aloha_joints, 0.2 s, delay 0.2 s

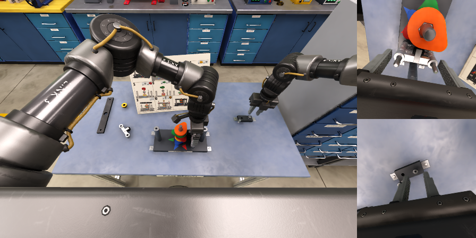R joints 93 42 -124 83 -58 6 -38, 549 -404 921, 0 0 -100, -17 -99 0, 31. L joints 95 -14 -113 92 -65 3 105, 413 -72 961, 0 0 -100, 100 -2 0, 106. Torso joints 841. Base. Head 0 57. Camera 120 0 1523, 54 0 -84, 0 -100 0
[1.650, -0.239, -1.980, 1.614, -1.139, 0.056, 1.831, 0.96, 1.623, 0.741, -2.164, 1.453, -1.020, 0.096, -0.671, 0.29, 0.841, 0.000, 0.000, 0.000, 0.002, 1.000]

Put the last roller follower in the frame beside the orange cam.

[1.674, -0.230, -1.960, 1.634, -1.152, 0.073, 1.832, 0.96, 1.628, 0.738, -2.175, 1.454, -1.012, 0.100, -0.736, 0.29, 0.841, 0.000, 0.000, 0.000, 0.003, 1.000]
